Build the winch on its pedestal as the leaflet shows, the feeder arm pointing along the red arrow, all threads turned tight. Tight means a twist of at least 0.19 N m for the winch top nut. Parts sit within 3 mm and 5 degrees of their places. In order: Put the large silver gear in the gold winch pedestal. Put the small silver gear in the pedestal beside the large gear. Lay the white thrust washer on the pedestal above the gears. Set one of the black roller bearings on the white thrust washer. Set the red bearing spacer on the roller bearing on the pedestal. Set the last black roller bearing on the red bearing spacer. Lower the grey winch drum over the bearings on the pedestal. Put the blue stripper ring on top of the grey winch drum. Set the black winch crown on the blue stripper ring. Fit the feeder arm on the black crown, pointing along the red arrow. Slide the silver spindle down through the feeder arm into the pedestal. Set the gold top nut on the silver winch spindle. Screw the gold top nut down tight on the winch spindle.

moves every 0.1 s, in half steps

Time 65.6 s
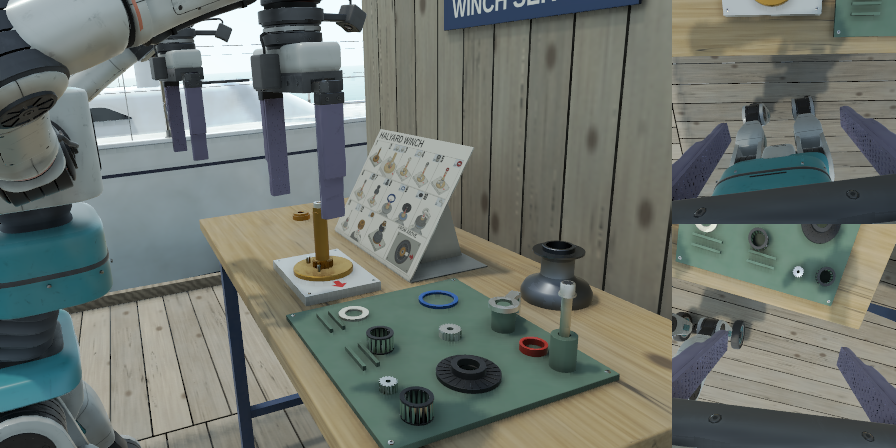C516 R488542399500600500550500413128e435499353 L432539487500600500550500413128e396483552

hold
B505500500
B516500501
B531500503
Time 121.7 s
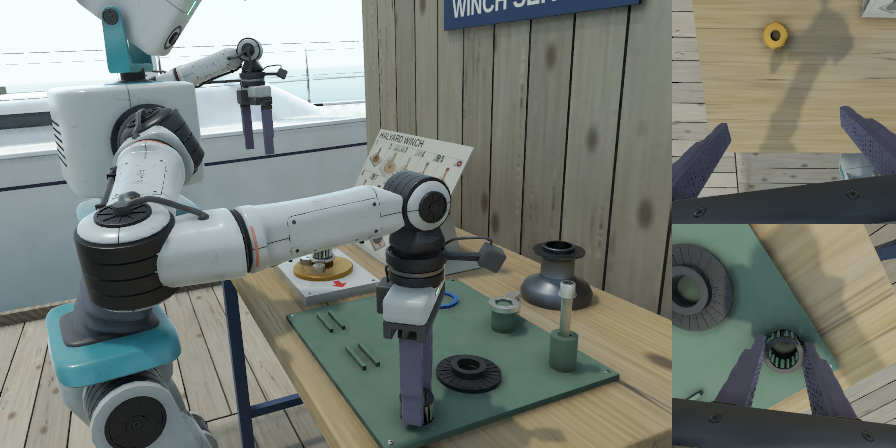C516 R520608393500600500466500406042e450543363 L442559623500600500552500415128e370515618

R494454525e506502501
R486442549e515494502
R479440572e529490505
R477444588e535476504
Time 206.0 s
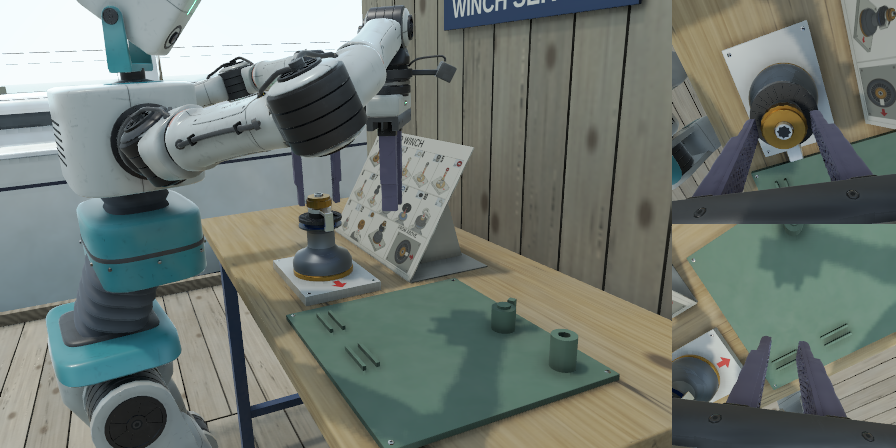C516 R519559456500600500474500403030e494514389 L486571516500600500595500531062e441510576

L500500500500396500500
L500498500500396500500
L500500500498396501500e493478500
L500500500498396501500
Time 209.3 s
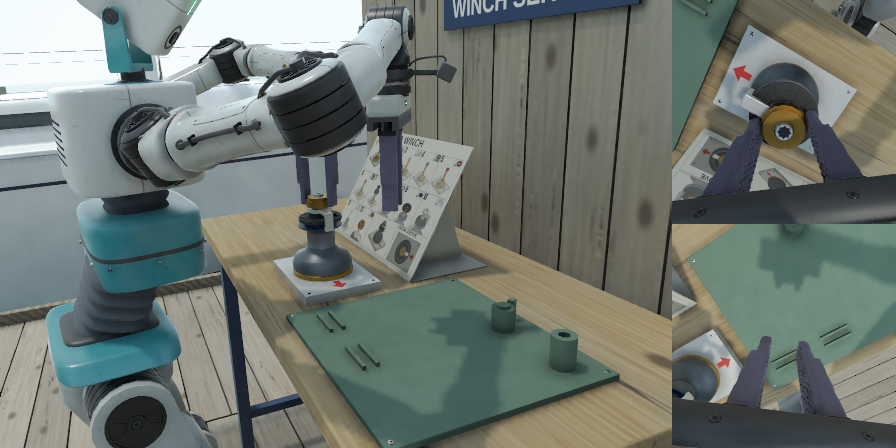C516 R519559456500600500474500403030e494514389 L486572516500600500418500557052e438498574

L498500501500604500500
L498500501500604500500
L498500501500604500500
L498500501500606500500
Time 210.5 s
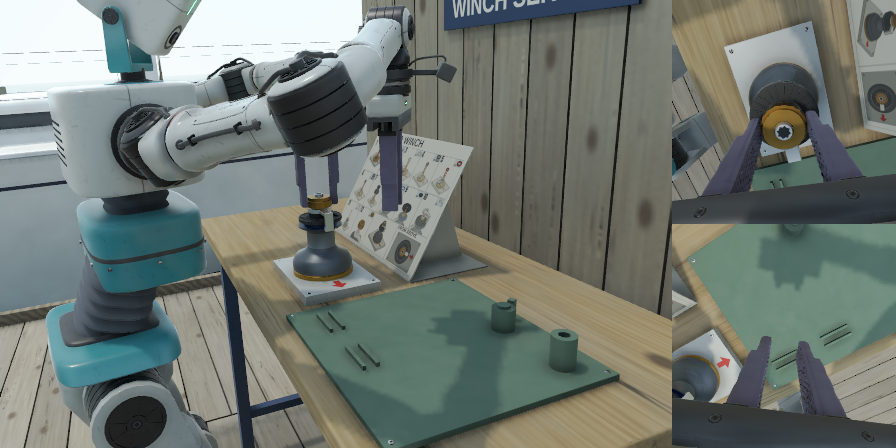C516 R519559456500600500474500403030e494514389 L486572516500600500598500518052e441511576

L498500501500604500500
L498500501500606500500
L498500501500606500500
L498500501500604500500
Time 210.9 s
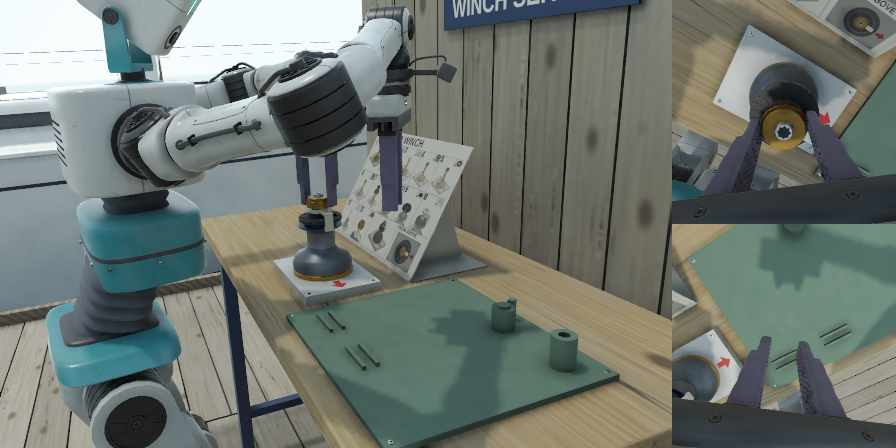C516 R519559456500600500474500403030e494514389 L486572516500600500582500443052e442513576

L498500501500604500500
L498500501500606500500
L498500501500606500500
L498500501500604500500
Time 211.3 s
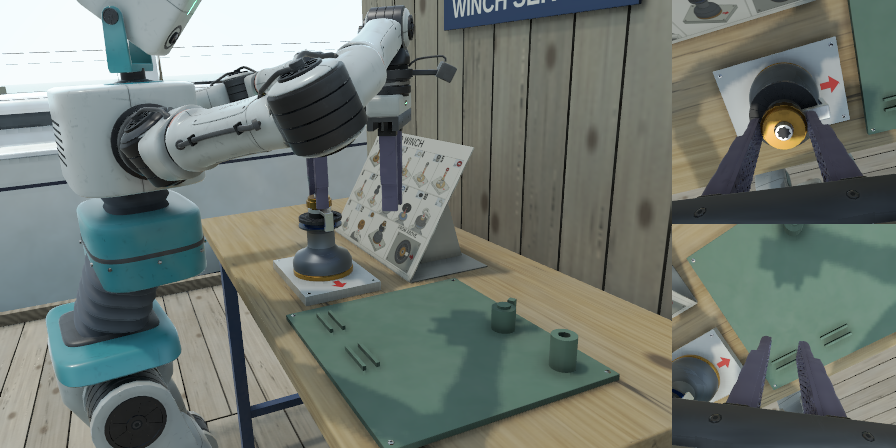C516 R519559456500600500474500403030e494514389 L486572516500600500517500402052e442516576

L498498501500604500500
L498498501500606500500
L498498501500606500500
L498498501500582500500
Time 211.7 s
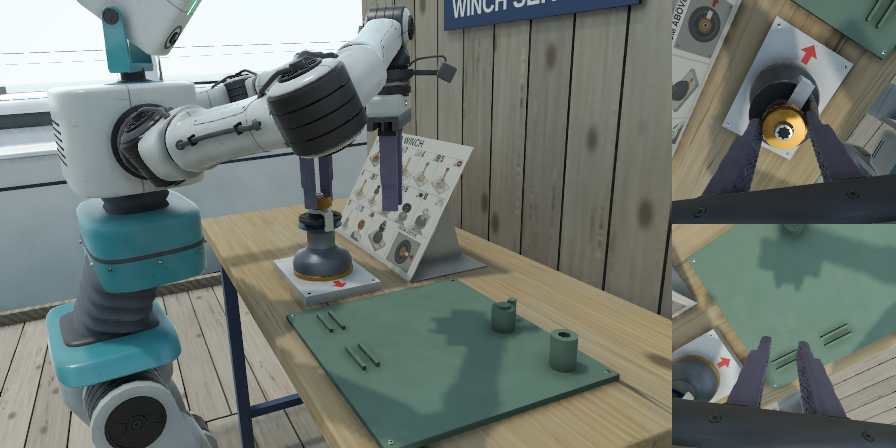C516 R519559456500600500474500403030e494514389 L486572516500600500444500417052e443518576

L498498501500540500500
hold
hold
L498498501500500500510
hold
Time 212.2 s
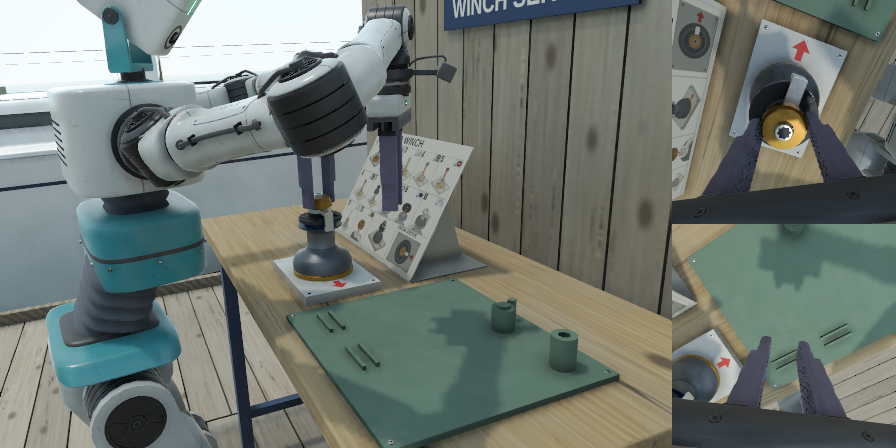C516 R519559456500600500474500403030e494514389 L486572516500600500436500423052e443518576

L498500501
hold
L502500499500492500500
L502500499500456500500
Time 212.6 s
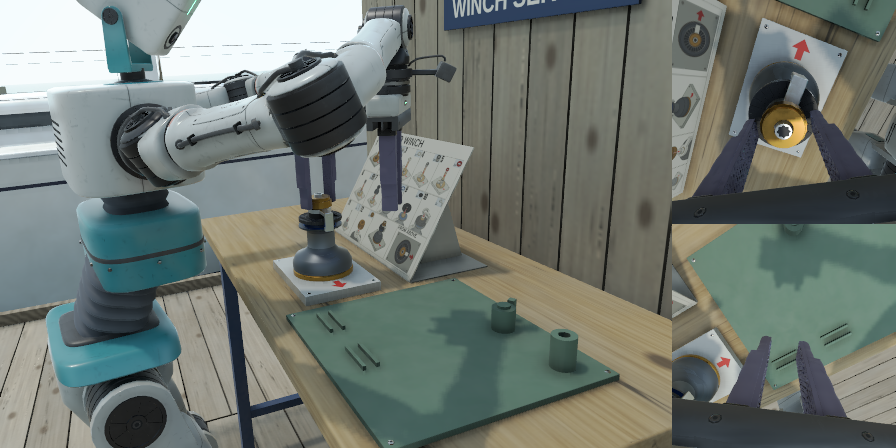C516 R519559457500600500474500403030e494514389 L486572516500600500438500422062e443518576

L500500500500416500500
L500500500500398500500
L500500500498396501500e497486502
L500500500498396501500
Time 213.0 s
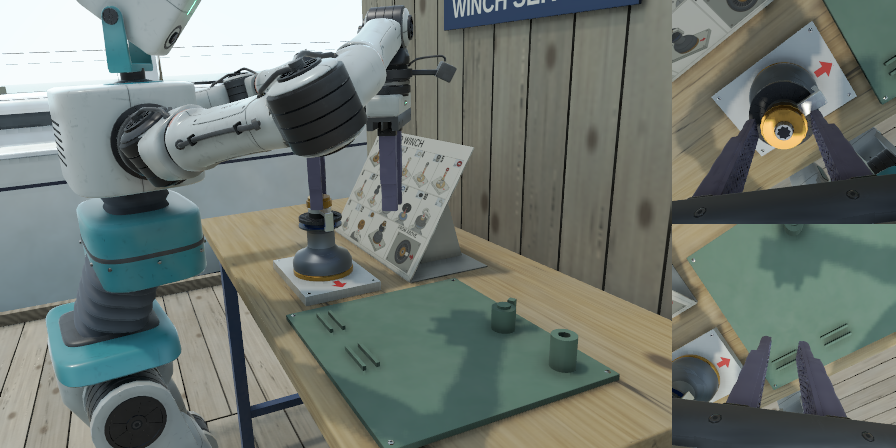C516 R519559456500600500474500403030e494514389 L486572516500600500502500400062e442516576

L500500500500396500500
L500500500500396500500
L500500500500396500500
L500500500500396500500
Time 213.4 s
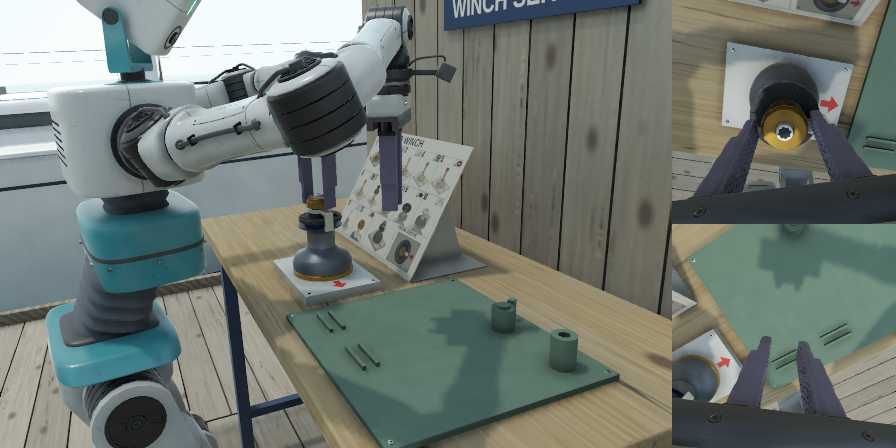C516 R519559456500600500474500403030e494514389 L486572516500600500572500431062e442514576

L500500500500396500500
L500500500500396500500
L500500500500396500500
L500500500500396500500
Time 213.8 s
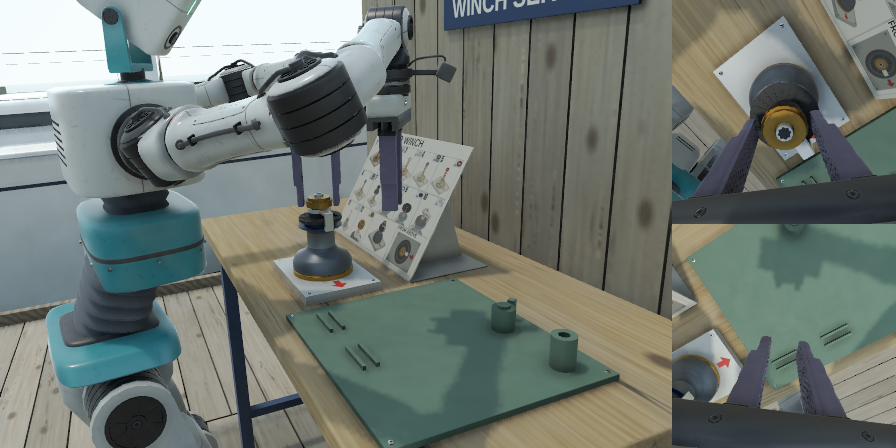C516 R519559456500600500474500403030e494514389 L486572516500600500600500502062e441511576

L500500500500396500500
L500500500500396500500
L500500500500396500500
L500498500499394498500
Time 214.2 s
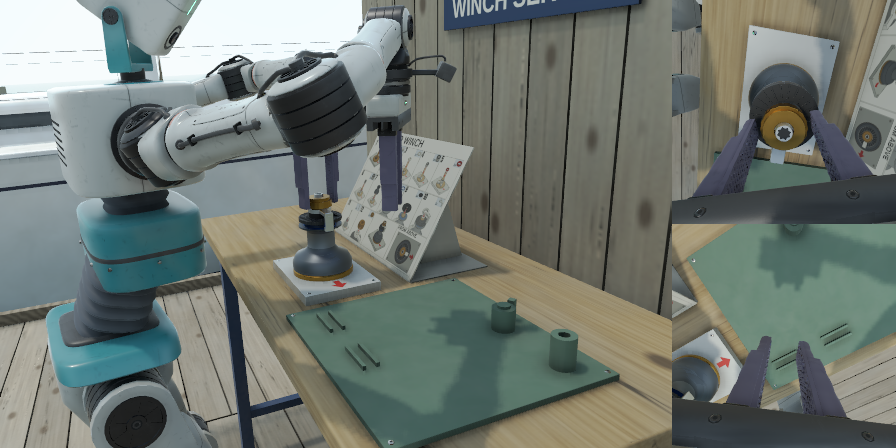C516 R519559456500600500474500403030e494514389 L486572516500600500569500572062e441509576

L500500500499394498500
L500500500498396501500e493478500
L500500500498396501500
L500500500500396500500
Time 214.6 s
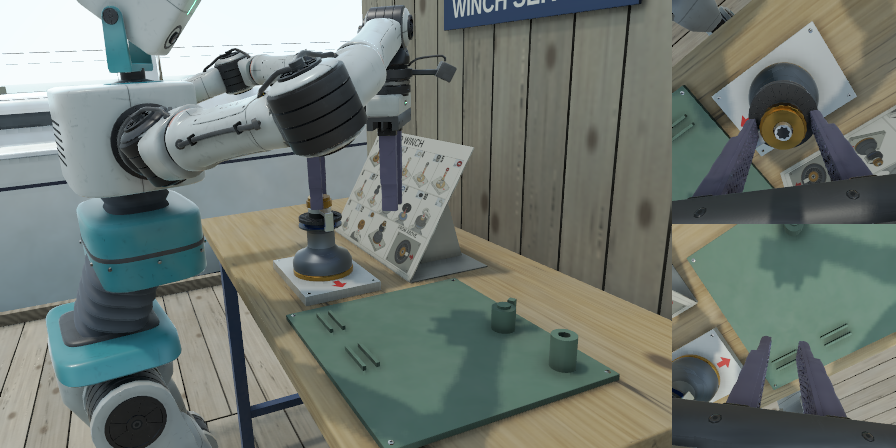C516 R519559456500600500474500403030e494513389 L486572516500600499497501600062e439504576

L500500500501396502500
L499500498501396502500
L500500500500396500500
L500500500500396500500
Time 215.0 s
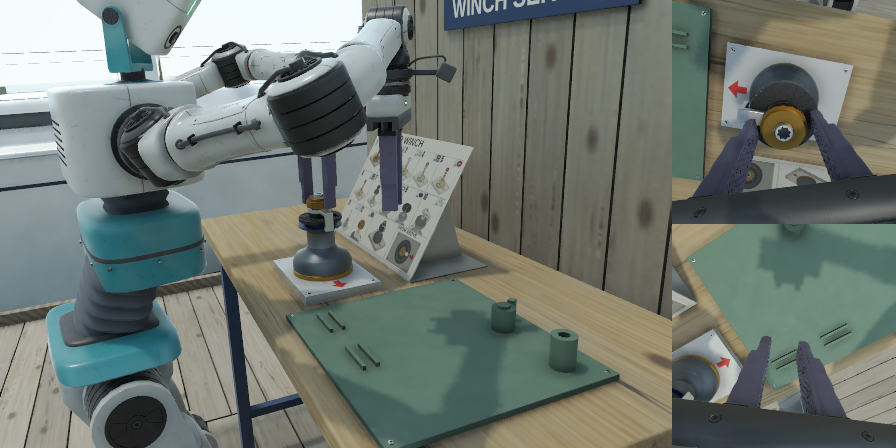C516 R519559456500600500474500403030e494514389 L486572516500600500428500569062e439500574

L500498500500396500500
L500500500500396500500
L500500500500404500500
L500500500500440500500
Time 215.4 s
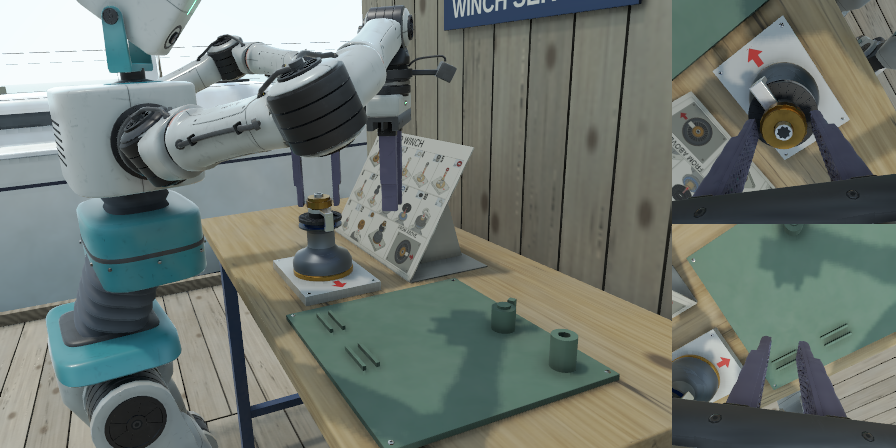C516 R519559456500600500474500403030e494514389 L486572516500600500400500500062e437496573

L500498500500478500500
hold
hold
L500500500500502500481
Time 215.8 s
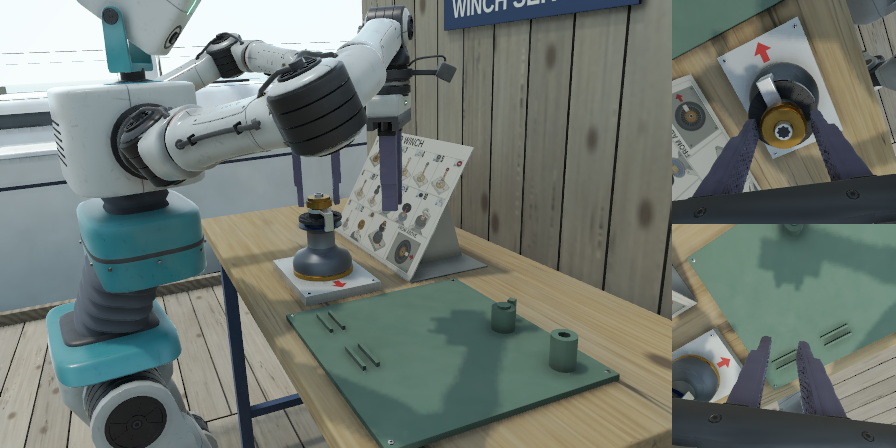C516 R519559456500600500474500403030e494514389 L486572516500600500400500490062e437495572

L500502500
hold
hold
hold
hold
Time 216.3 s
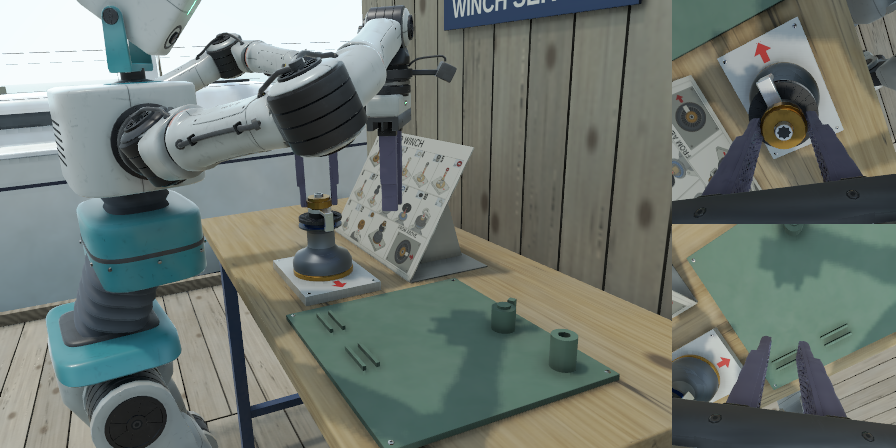C516 R519559456500600500474500403030e494514389 L486572516500600500400500491052e437495572

L500500500500506500500
L500500500500546500500
L500500500500588500500
L500500500500606500500
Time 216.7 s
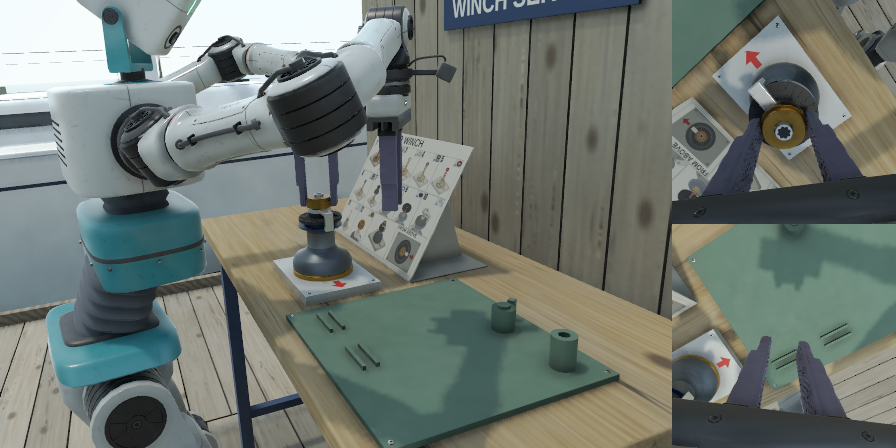C516 R519559456500600500474500403030e494514389 L486572516500600500403500524052e438497573

L498500501500608500500
L498500501500608500500
L498500501500610500500
L498500501500610500500
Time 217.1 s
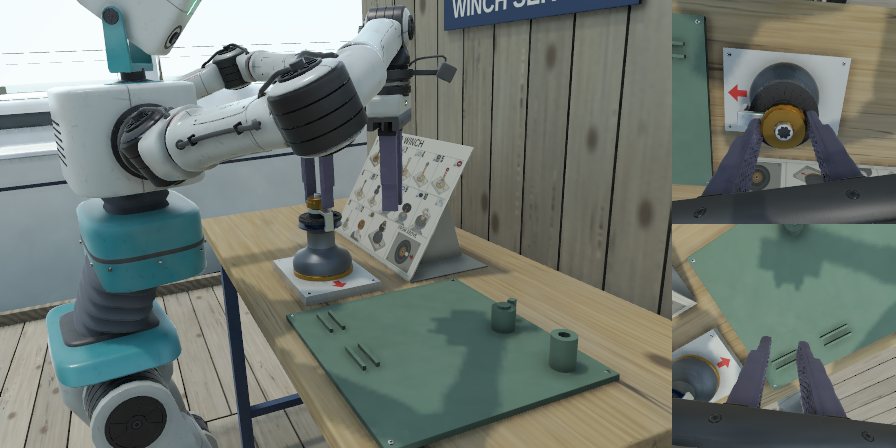C516 R519559456500600500474500403030e494514389 L487572516500600500451500587052e439503575

L498500501500610500500
L498500501500610500500
L498500501500610500500
L498500501500610500500
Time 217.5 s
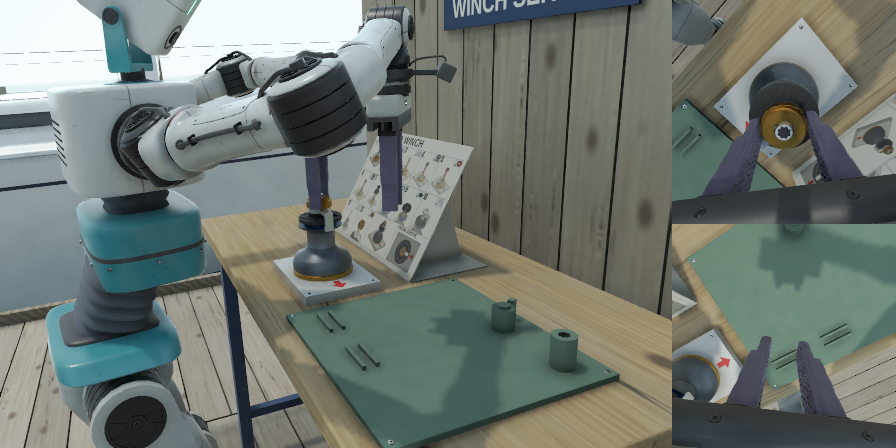C516 R519559456500600500474500403030e494514389 L487572516500600500531500595052e440507575

L498500501500610500500
L498500501500610500500
L498500501500610500500
L498500501499610498500
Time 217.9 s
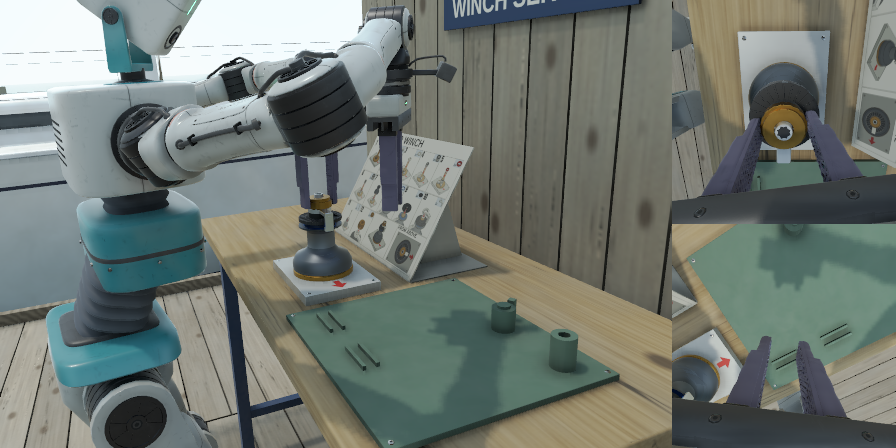C516 R519559456500600500474500403030e494514389 L486572516500600500591500542052e441511576

L499500503499610498500
L499500503500610500500
L499500503502610499500
L499500503502610499500
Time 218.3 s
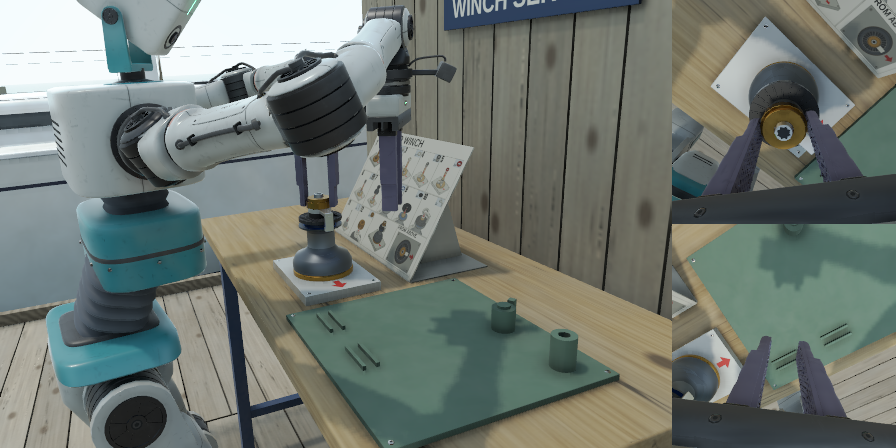C516 R519559456500600500474500403030e494514389 L486572516500600499592500461052e442514576

L499500503501610497500
L499500503499610498500
L499498503500606500500
L501498502500590500500
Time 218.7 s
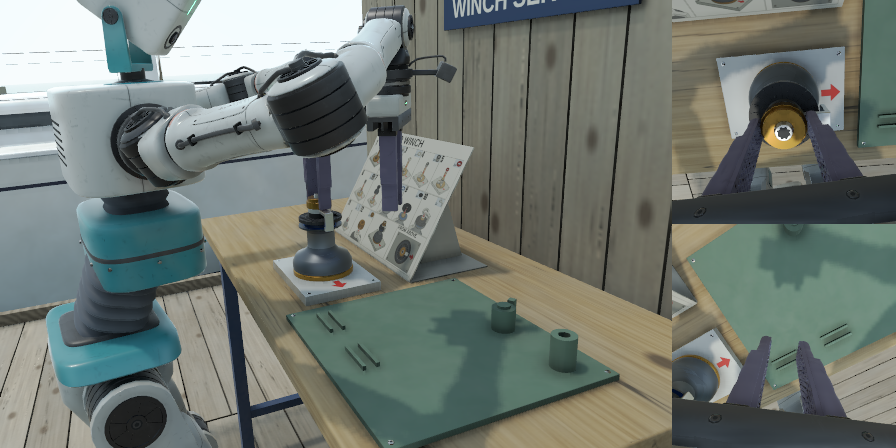C516 R519559456500600500474500403030e494514389 L486572516500600500535500406052e442516576

L501498502499572498500
L501498502499558498500
L501498502500548500500
L500498500500540500500
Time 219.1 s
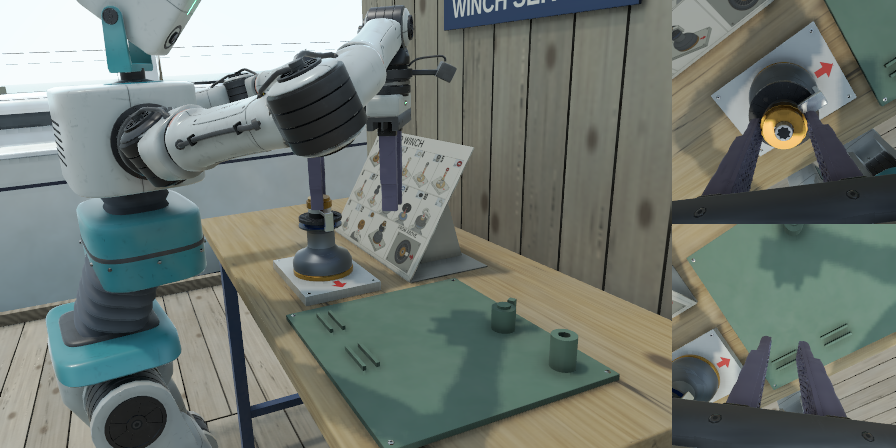C516 R519559456500600500474500403030e494514389 L486572516500600500490500400052e442517576

L500498500500534500500
L498498501500522500500
hold
hold
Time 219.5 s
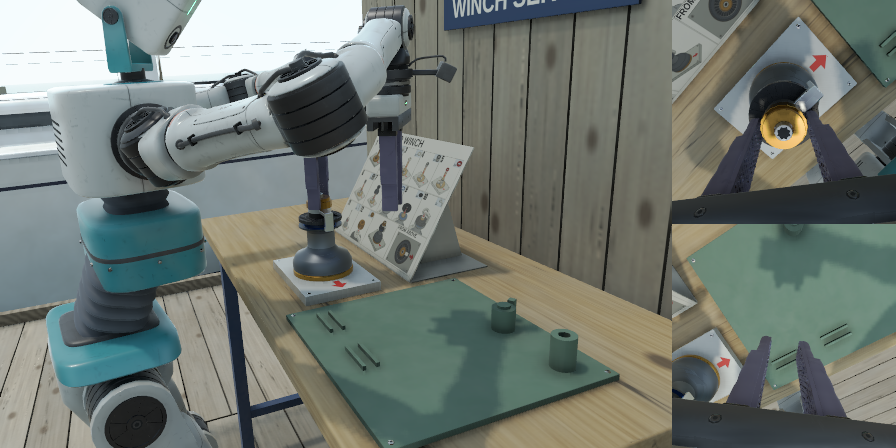C516 R519559456500600500474500403030e494514389 L486572516500600500475500403052e443517576

L500500500500510500500
L500500500500518500500
L500500500500522500500
L500500500500520500500
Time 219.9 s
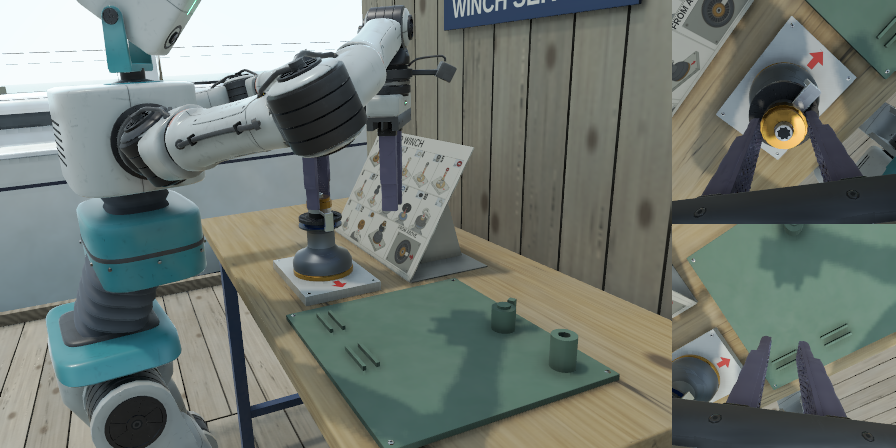C516 R519559456500600500474500403030e494514389 L486572516500600500465500406051e443518576

hold
hold
L500500500500504500513
hold
hold
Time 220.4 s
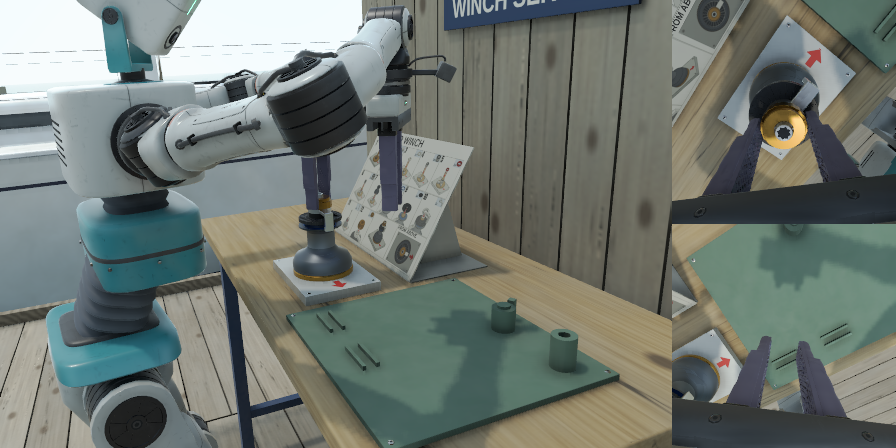C516 R519559456500600500474500403030e494514389 L486572516500600500462500408059e443518576

hold
hold
hold
L498476501
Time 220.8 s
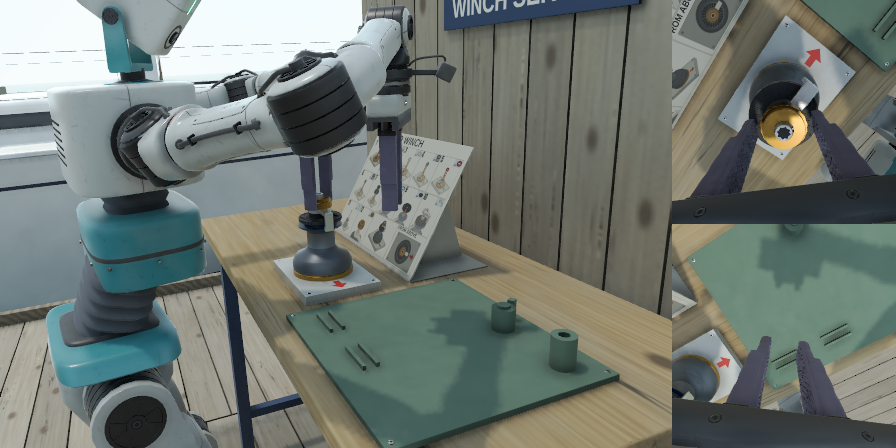C516 R519559456500600500474500403030e494514389 L486572516500600500461500408064e443518576

L494454506
L480440520e478452521
L462438538e462442541
L446444553e455458552
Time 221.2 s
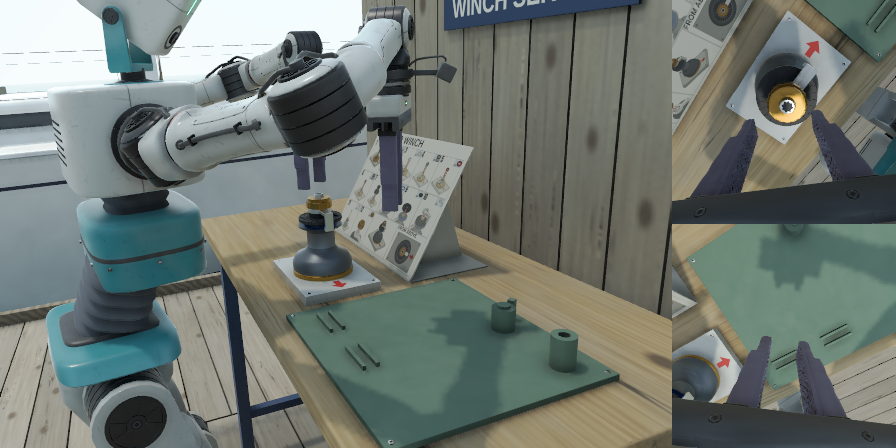C516 R519559456500600500474500403030e494514389 L482560520500600500461500408064e438509580

L439454560e444464561
L437462561e437464561
L440468559e438474556
L452478547
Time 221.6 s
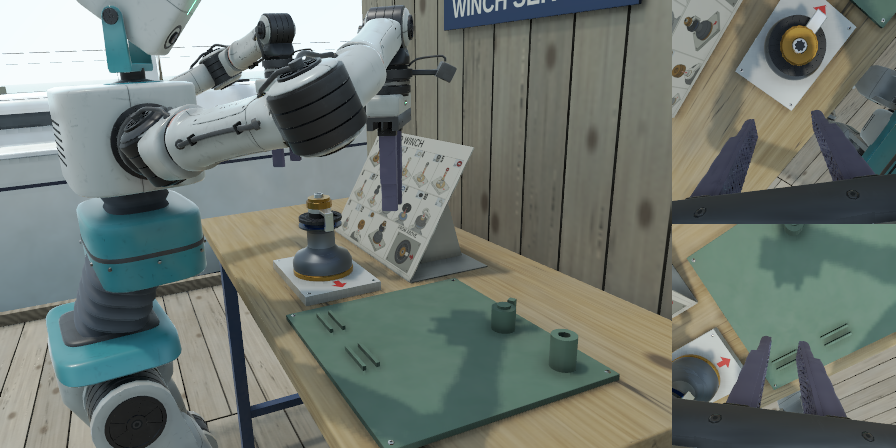C516 R519559456500600501474501403030e494514389 L469552534501600500461500408064e425502593

L468484532
L484492515
hold
hold
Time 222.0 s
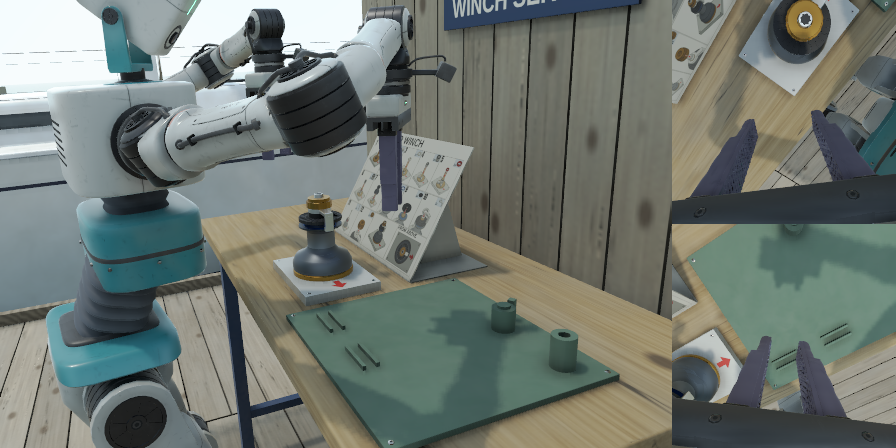C516 R519559456500600500474500403030e494514389 L464549538500600500461500408064e421501597

hold
hold
hold
hold
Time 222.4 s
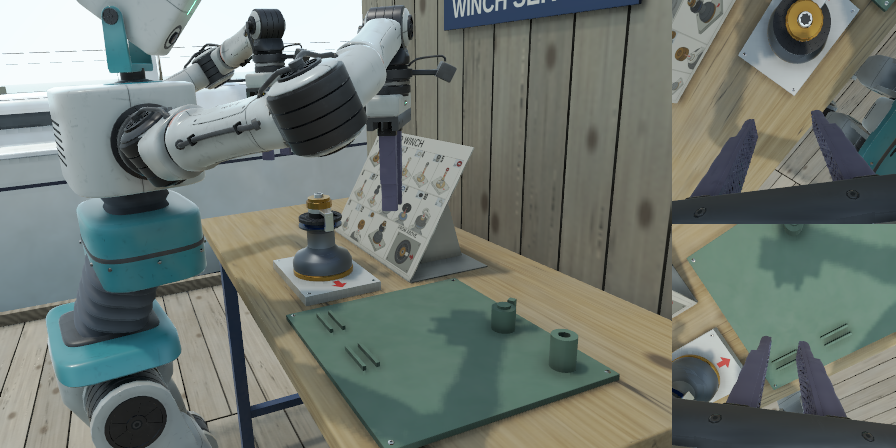C516 R519559456500600500474500403030e494514389 L464550538500600500461500408064e422501596

hold
hold
hold
